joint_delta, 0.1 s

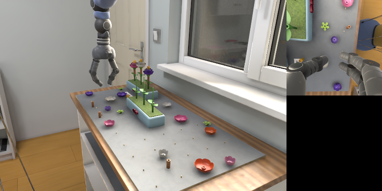R joints 100 10 -112 112 -68 5 12, 595 86 148, -5 -2 -100, -100 4 5, 27, tips 0 -27 176, 15 22 178, -15 23 178. Torso joints 801. Base. Camera 261 -943 469, 44 83 -35, 88 -47 0

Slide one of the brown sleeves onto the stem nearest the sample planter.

R490478494500504498521489t500510497i500492498m500492498 B500500500
